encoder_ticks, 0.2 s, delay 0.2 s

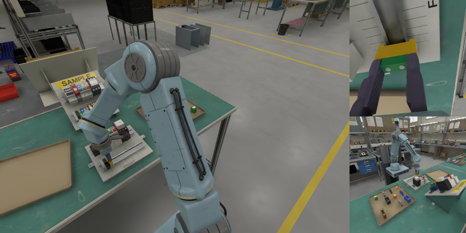R joints 16 33 35 117 -42 45 -63, 493 81 72, 0 0 -100, -100 0 0, 29. Torso joints 518. Base. Camera 5 131 653, 58 -48 -66, -63 -77 0
2234,2418,2451,3384,1575,2565,1327,29,518,0,0,2048

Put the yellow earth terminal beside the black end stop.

2229,2421,2448,3384,1573,2560,1334,19,518,0,0,2048
